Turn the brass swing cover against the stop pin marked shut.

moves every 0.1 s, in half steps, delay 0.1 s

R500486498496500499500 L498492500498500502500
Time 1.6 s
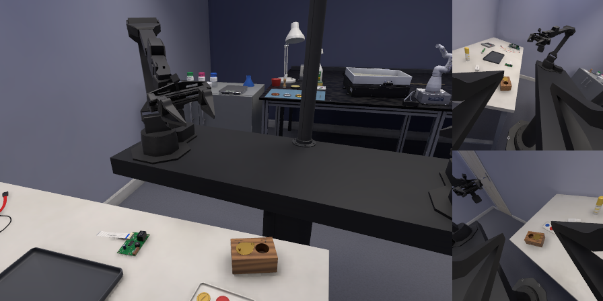C524 R488549397550538422415505448066 L584547355411520542542497591066

R503488492495498503500
R507492485494492509500
R516502466492482521500
R528514448490470535484
R533528433487460547500
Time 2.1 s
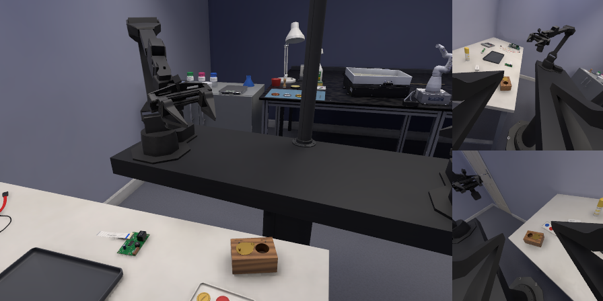C524 R489550395552540425418498443066 L584547355411520542542497591066

R535540429488454555476 L500492498
R531550428490450557500
R529558432491448559484
R526562436491448559500
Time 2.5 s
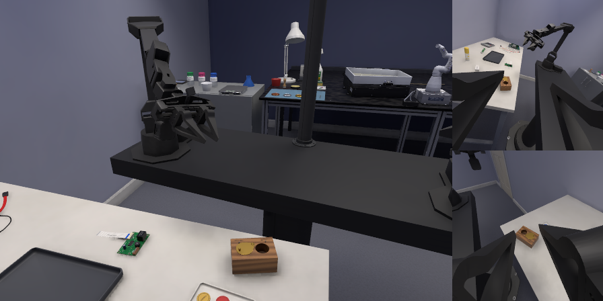C524 R494559384555554436439474425020 L584547355411520542542497591066

R525564442493448560488
R523566449493446560500
R522566455493446560500
R522566459493446560500
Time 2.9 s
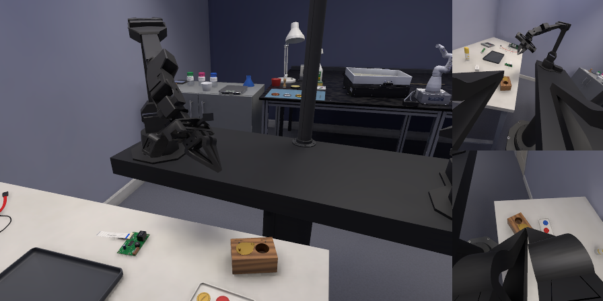C524 R498572376551571451475458413001 L584547355411520542542497591066

R521566463493446560500
R519564465495448560500
R516562466495450560500
R514556470494454556500
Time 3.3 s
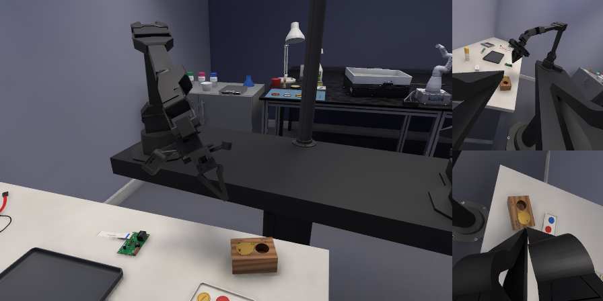C524 R500586371537586464516456412001 L584547355411520542542497591066

R513548472493460550500
R510534477493470537500
R510518479495478526500
R507504483495486515500
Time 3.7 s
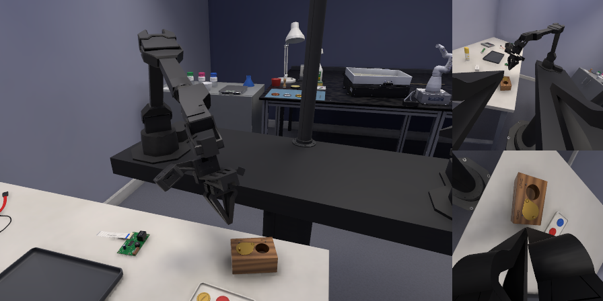C524 R501596368520593469545464418001 L584547355411520542542497591066

hold
hold
hold
hold
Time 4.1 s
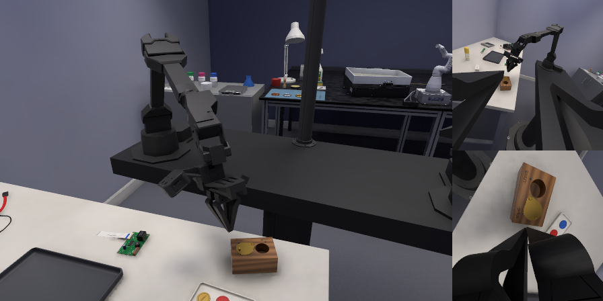C524 R501598367516594470550466420001 L584547355411520542542497591066

R510488488494500497500
R515496482494502497500
R520506477
R525512474
R523514474
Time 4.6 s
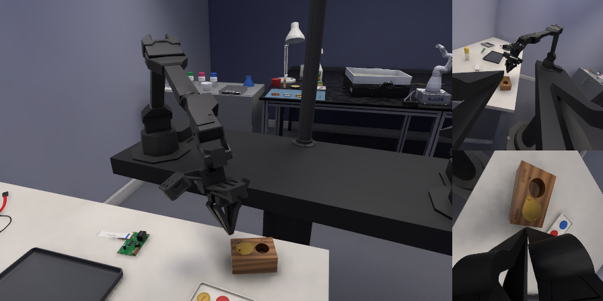C524 R502600365516594470549466420001 L584547355411520542542497591066

R520512477
R516506481
R513498482494498497500
R511492484494488501500
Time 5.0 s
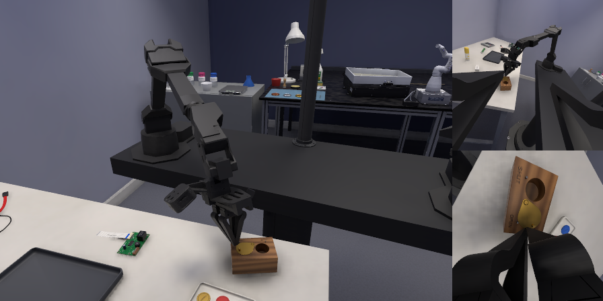C524 R504605363516594470549466420001 L584547355411520542542497591066

R513486484493472507500
R516482479487448516500
R521482473484426523500
R530482469480406531500
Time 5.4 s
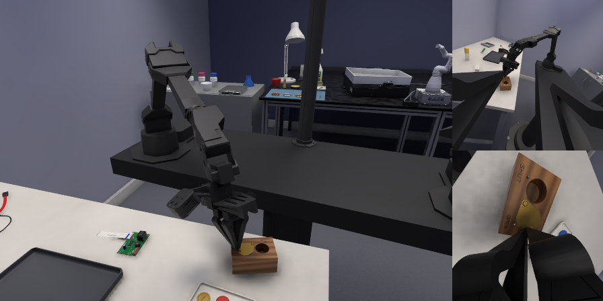C524 R505605361516594470565467432001 L584547355411520542542497591066

R538480468477390535500
R545480474477382538500
R550482481477378538500
R553482489477378538500
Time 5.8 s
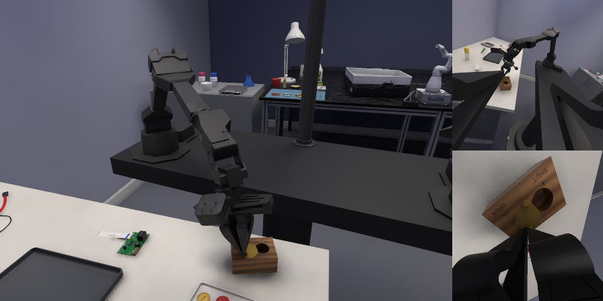C524 R510605357515594469598481489001 L584547355411520542542497591066

R551484497477382536500
R548484503477390535500
R543482508478398531500
R537472511479412527500
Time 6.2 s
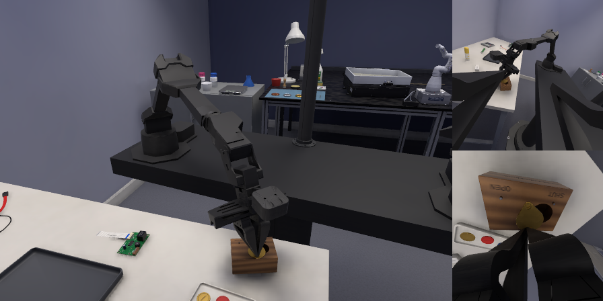C524 R517605357516594470583504556001 L584547355411520542542497591066

R528464511480424523500
R523462510483438517500
R519462509485450514500
R517462507488464508500
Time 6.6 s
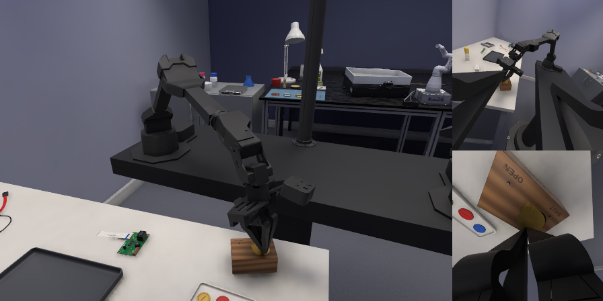C524 R520605360515594469550519584001 L584547355411520542542497591066

R514462503489476504500
hold
R510462500492492497500
hold
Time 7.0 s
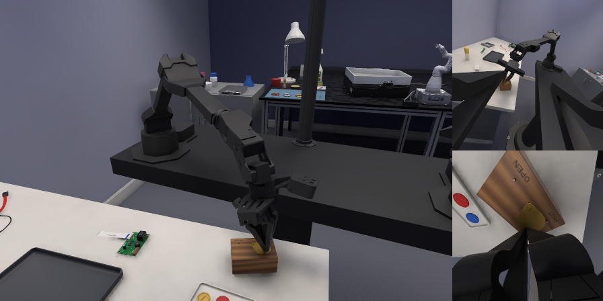C524 R521605360515594469538523590001 L584547355411520542542497591066

hold
R509462497
hold
R509462497492496497500
R511462498492492499500
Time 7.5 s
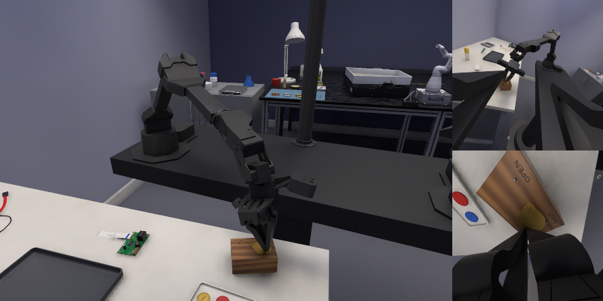C524 R521605361516594469536524590000 L584547355411520542542497591066

R510462500492490499500
R510462500492490499500
hold
hold
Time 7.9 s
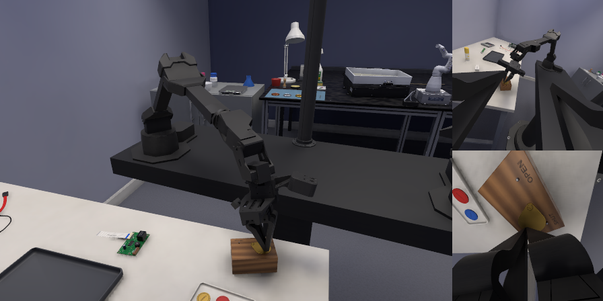C524 R521605361516594469532525591000 L584547355411520542542497591066

R513442496
R513422498493498495500
R506400509495498495500
R500378520495498495532
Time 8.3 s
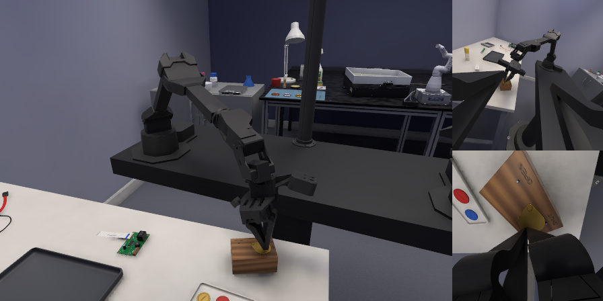C524 R521603362515594470532524592001 L584547355411520542542497591066

R490360531493500495500
R482358541493502495540
R480374541493502495533
R483394538
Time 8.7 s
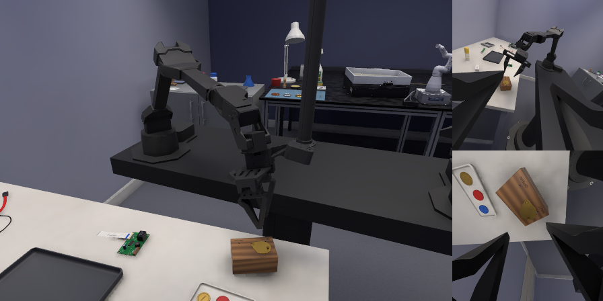C524 R518587367515594470532524592066 L584547355411520542542497591066

R489422526
hold
hold
hold
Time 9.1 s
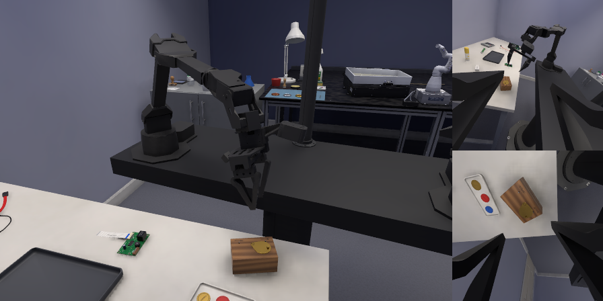C524 R516583370515594470532524592066 L584547355411520542542497591066

hold
hold
hold
hold
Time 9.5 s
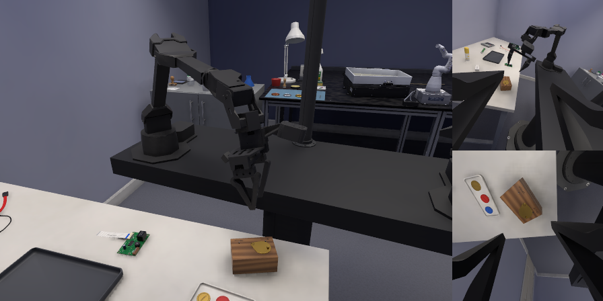C524 R516583370515594470532524592066 L584547355411520542542497591066

hold
hold
hold
hold
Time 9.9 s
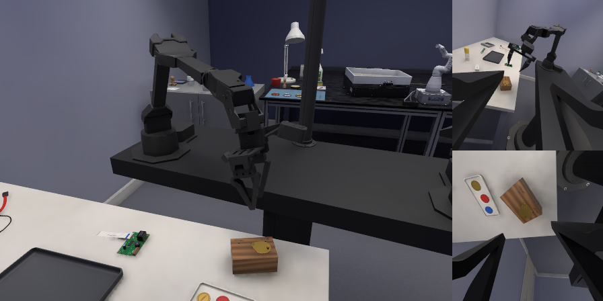C524 R516583370515594470532524592066 L584547355411520542542497591066

done
